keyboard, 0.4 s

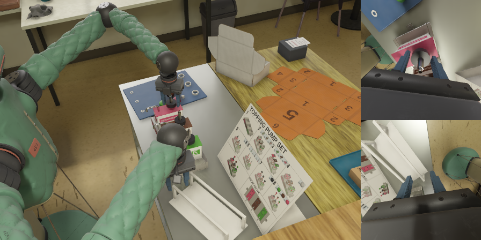R -62 881 657, 0 100 0, -95 0 -32, 46. L -96 939 1135, -1 100 0, 96 1 -29, 54. Camera 1082, -4 68 74, 100 6 0

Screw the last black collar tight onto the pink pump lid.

L> q31 x12
